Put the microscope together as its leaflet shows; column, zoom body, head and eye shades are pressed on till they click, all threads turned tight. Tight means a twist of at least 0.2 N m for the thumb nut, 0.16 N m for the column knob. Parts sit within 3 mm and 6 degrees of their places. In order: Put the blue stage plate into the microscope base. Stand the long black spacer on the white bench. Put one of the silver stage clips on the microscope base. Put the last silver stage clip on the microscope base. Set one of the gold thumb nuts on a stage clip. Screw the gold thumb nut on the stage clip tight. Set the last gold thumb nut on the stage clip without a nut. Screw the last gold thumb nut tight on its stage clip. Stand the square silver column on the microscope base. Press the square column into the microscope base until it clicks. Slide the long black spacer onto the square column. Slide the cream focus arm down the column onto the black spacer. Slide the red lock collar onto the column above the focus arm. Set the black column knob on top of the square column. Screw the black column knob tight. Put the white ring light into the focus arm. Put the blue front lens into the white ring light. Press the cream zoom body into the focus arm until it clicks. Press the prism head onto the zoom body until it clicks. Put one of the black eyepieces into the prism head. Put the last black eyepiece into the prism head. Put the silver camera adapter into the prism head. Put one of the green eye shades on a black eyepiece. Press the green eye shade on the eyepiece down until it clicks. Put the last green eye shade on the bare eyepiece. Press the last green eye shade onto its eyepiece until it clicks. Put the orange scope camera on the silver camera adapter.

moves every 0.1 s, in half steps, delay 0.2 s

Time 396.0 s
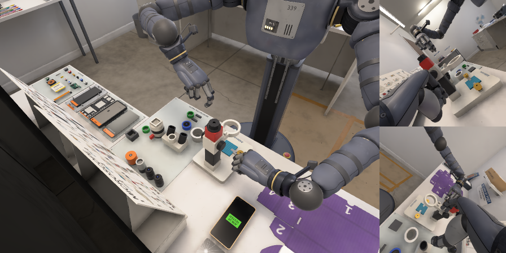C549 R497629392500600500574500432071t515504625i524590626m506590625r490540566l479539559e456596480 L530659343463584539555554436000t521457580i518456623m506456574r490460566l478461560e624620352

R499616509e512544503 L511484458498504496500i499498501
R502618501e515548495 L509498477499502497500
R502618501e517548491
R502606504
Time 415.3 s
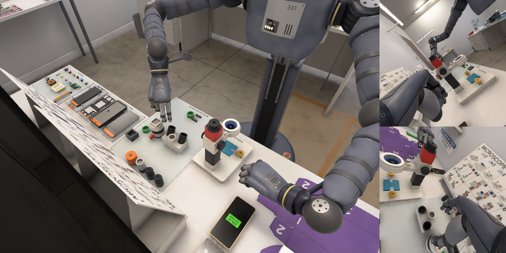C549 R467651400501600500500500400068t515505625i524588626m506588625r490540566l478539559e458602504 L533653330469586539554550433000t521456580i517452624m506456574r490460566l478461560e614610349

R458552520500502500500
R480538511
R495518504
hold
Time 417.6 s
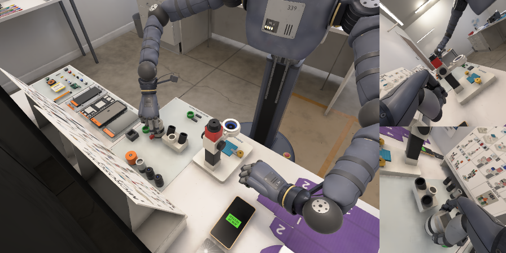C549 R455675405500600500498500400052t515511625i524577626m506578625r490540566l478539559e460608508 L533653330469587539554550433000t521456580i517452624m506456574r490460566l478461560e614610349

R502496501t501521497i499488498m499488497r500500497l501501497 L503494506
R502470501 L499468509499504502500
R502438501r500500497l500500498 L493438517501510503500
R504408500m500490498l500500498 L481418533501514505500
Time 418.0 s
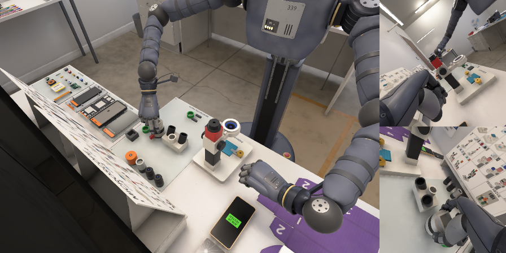C549 R455675405501600500498500400049t515513624i524576625m506577625r490540562l479540556e460608508 L533652331469587539554550433000t521456580i517452624m506456574r490460566l478461560e614610349

R511392502r500501497l500500498 L469416549500518507500e458466496
R524386495 L459422562500524507500
R537390489500502500500r500501498l500501498 L452432570502526508500
R553402480 L447440575504526509500
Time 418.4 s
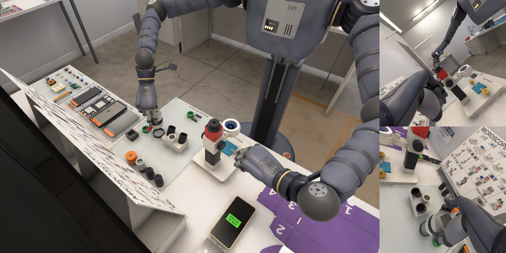C549 R455659404500600500498500400049t515513624i524576625m506577625r490540559l479540553e459602510 L528637336470585542546552428000t521456580i517452624m506456574r490460566l478461560e612605347

R565410476 L446446577504524509500
R579422472m500489497r499501499l500501499e488492442 L447456575503518506500
R585430469500502500500e488490433 L452468570502514504500
R591438467e491492421 L471498546501508503500
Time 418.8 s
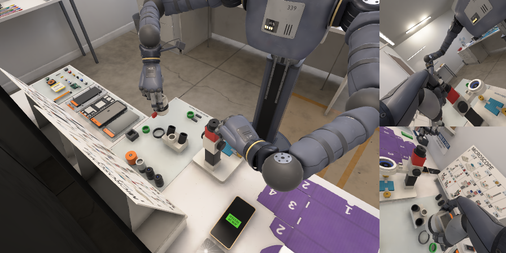C549 R465637401500600500497500400049t515513624i524576625m506577625r490541557l478541551e457598506 L516624351473583549528556422000t521456580i517452624m506456574r490460566l478461560e600601349

R595442465500502500500 L491524523501504503500
R597446464 L503526506
R597444464500502500500
R596446466
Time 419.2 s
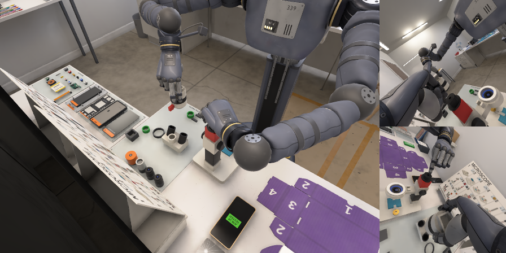C549 R484624394500600500496500400049t515513624i524576625m507577625r490542556l478542551e455595492 L508622360475582552522557421000t521456580i517452624m506456574r490460566l478461560e592601352

R598448467
R601456466
R600470463500502500500
R592508466e533498415
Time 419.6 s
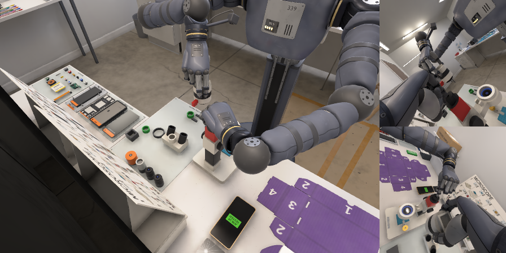C549 R504613387500600500495500400049t515513624i524576625m507577625r490542556l478542551e458592471 L509623360475582552521557421000t521456580i517452624m506456574r490460566l478461560e592602352

R578550474e530518441
R548584486
R521598496
R503588502498502499500
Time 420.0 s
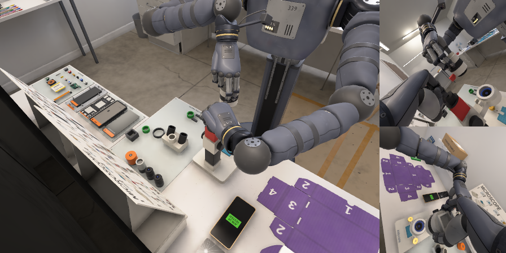C549 R523614379500600501494501400049t515513624i524576625m507577625r490542556l478542551e465591453 L509623360475582552521557421000t521456580i517452624m506456574r490460566l478461560e592602352

R500566504
R502534504
R503510502
hold
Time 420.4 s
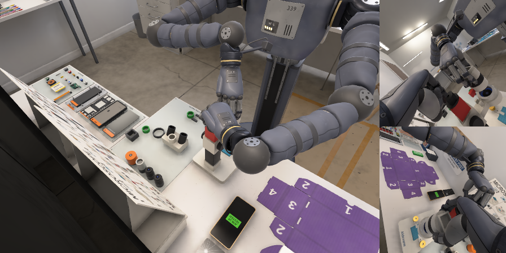C549 R525632379500600500493500400049t515513624i524576625m507577625r490542556l478542551e466602454 L508623360475582552521557421000t521456580i517452624m506456574r490460566l478461560e592602352

hold
hold
hold
hold
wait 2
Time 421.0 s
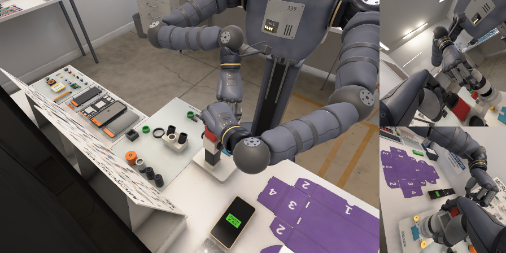C549 R526634379500600500493500400049t515513624i524576625m507577625r490542556l478542551e466603455 L509623360475582552521557421000t521456580i517452624m506456574r490460566l478461560e592602352

hold
L505500507e486488504
hold
hold
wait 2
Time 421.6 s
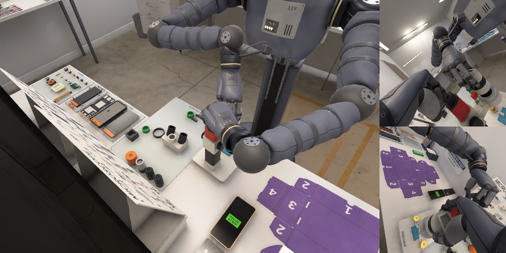C549 R526633379500600500493500400049t515513624i524576625m507577625r490542556l478542551e466602455 L509623360475582552521557421000t521456580i517452624m506456574r490460566l478461560e593601352

R503504502500500504500
R503510502500500507500
R505512503
R503512502
R503512502
